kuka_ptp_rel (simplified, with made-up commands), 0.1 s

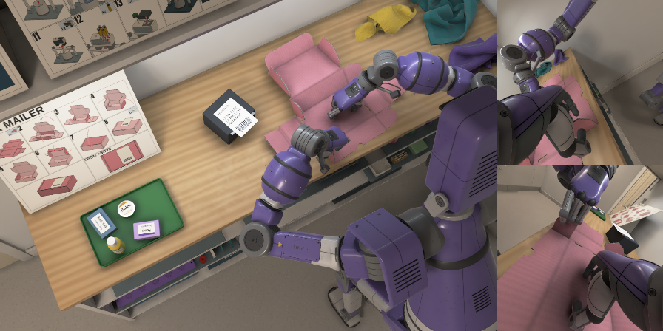R joints 103 35 -71 93 95 -68 -36, 523 -34 -1, 1 -1 -100, 6 100 -1, 30, tips 16 16 107, 16 77 107, 6 43 74, -10 40 66. L joints 81 46 -40 124 88 -84 -20, 413 88 42, 1 0 -100, -11 99 0, 16, tips 17 -25 106, 17 -69 107, 7 -44 74, -10 -41 66. Torso joints 330. Base. Camera 42 575 1367, 32 -18 -93, -47 -89 1

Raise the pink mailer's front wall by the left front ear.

R: GRIP(30.8)
L: PTP_REL {A1 -0.35, A2 0.07, A3 -0.10, A4 -0.14, A5 -0.24, A6 0.25, A7 -0.36}
L: GRIP(16.8)
